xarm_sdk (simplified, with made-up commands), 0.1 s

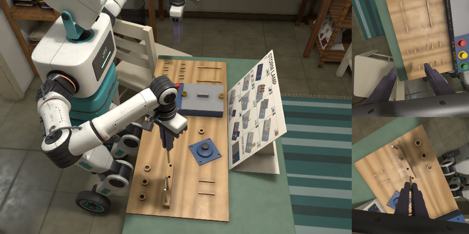R 455 -306 211, 0 1 -100, -86 51 0, 6. L 371 329 188, 0 0 -100, 0 -100 0, 71. Base. Camera 604 -866 1049, -13 63 -77, 98 19 -2
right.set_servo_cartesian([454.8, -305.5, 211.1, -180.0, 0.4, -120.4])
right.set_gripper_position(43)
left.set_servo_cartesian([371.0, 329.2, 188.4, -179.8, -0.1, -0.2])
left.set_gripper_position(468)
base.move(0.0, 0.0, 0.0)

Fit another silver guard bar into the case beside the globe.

right.set_servo_cartesian([447.0, -254.3, 242.1, -180.1, 0.2, -120.4])
right.set_gripper_position(2)
left.set_servo_cartesian([370.9, 329.4, 188.4, -179.8, -0.2, -0.2])
